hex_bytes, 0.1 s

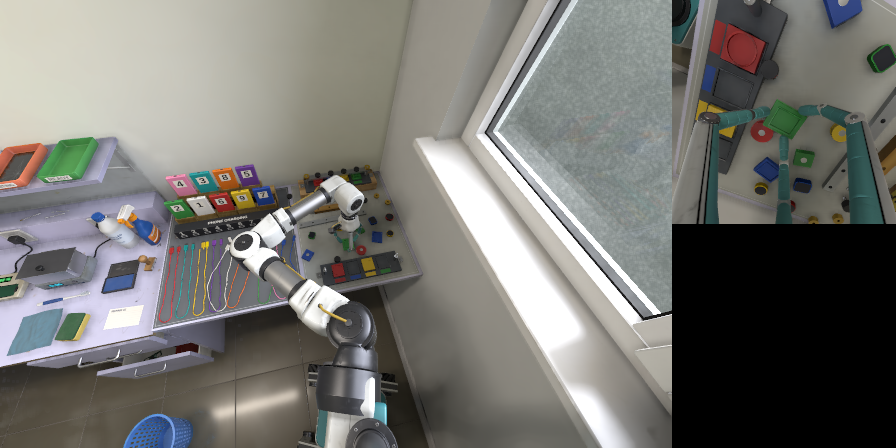R 54 951 534, 2 100 -3, -12 4 99, 50, tips 0 -30 199, 28 16 199, -27 16 199. Base. Head -84 56. Camera 996, 0 83 55, 100 0 0

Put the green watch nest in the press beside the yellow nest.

70074C81A8457F87DDCC5800800800800800800800800800800800800800800
